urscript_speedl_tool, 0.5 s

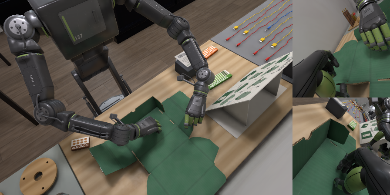R -62 787 379, 13 99 11, 76 -17 62, 19, tips 15 30 124, 21 64 126, 4 64 125, -12 65 122, -28 67 109. L 112 741 377, -16 93 -35, 37 38 85, 27, tips 16 -19 106, 16 -78 107, 6 -44 75, -10 -40 66, -21 -39 59. Base. Camera 807, -8 81 58, 99 10 0

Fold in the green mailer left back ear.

speedl(in_tool([-0.001, -0.002, -0.001, 0.00, 0.00, 0.00]), a=5) # right
rq_move(189) # right
set_thumb([0.000, -0.002, 0.001]) # right
set_index([0.000, 0.000, 0.000]) # right
set_middle([0.000, 0.000, 0.000]) # right
set_ring([0.000, 0.000, 0.000]) # right
set_little([0.000, 0.000, 0.000]) # right
speedl(in_tool([0.052, -0.085, 0.054, -0.34, 0.00, 0.00]), a=5) # left
rq_move(175) # left
set_thumb([0.003, 0.005, 0.001]) # left
set_index([0.000, 0.000, 0.000]) # left
set_middle([0.000, 0.000, 0.000]) # left
set_ring([0.000, 0.000, 0.000]) # left
set_little([0.000, 0.000, 0.000]) # left
set_base([0.000, 0.000, 0.000])
